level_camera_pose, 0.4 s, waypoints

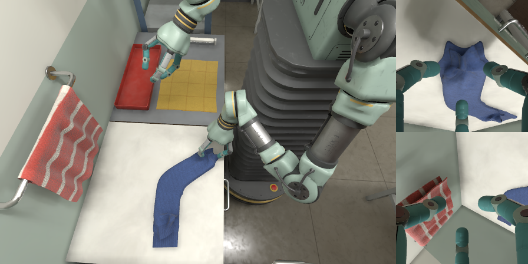R -131 457 453, -58 74 -34, 76 34 -55, 47, tips 0 -31 147, 27 16 147, -27 16 147. L 41 723 321, -29 94 -20, 88 18 -44, 62, tips 0 38 146, 34 -19 147, -34 -20 146. Base. Camera 1556, -1 88 48, 100 1 0
R467614363442574466576534445047t500500500i500500500m500500500 L510681330471594480588518456062t500500500i500500500m500500500 B500500500

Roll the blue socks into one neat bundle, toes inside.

R467614363442574466576534445046 L509689329472594480588517457049t500493500i495503500m505503500
